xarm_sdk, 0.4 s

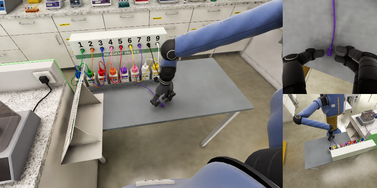R 583 -272 827, -1 0 -100, 31 -95 0, 27, tips 0 -26 159, 15 24 160, -15 24 160. Base. Camera 130 -26 1507, 62 -16 -77, -25 -97 0
arm.set_servo_cartesian([583.0, -271.8, 827.0, -179.7, 0.2, 18.1])
arm.set_gripper_position(151)
arm.move_thumb(0.0, -25.8, 158.7)
arm.move_index(15.2, 23.6, 159.9)
arm.move_middle(-15.2, 23.8, 159.9)
base.move(0.0, 0.0, 0.0)

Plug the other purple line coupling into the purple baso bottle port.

arm.set_servo_cartesian([583.1, -273.6, 802.7, -179.9, -0.2, 18.6])
arm.set_gripper_position(170)
arm.move_thumb(0.0, -27.5, 158.6)
arm.move_index(15.2, 25.6, 159.8)
arm.move_middle(-15.2, 25.8, 159.9)
base.move(0.1, 0.0, 0.0)
